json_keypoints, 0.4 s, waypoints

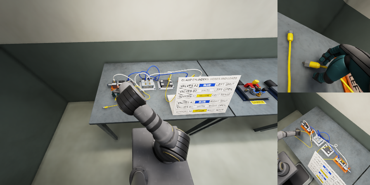R 457 319 878, -7 15 -99, 51 85 9, 31, tips 13 17 104, 20 60 105, 5 61 105. Base. Camera 13 155 1544, 59 -3 -81, -6 -100 0
{"arm": {"points": [465.2, 301.4, 995.9, 443.6, 297.1, 875.2, 470.0, 340.9, 879.9], "thumb": [13.0, 16.9, 104.3], "index": [19.5, 60.4, 105.1], "middle": [5.3, 61.2, 105.1]}, "base": [0.0, 0.0, 0.000]}

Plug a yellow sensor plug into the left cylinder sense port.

{"arm": {"points": [424.4, 335.4, 991.1, 434.9, 309.7, 872.5, 450.9, 348.1, 873.0], "thumb": [13.0, 26.7, 102.3], "index": [19.5, 55.8, 104.3], "middle": [5.3, 55.5, 104.0]}, "base": [-0.1, 0.0, 0.000]}
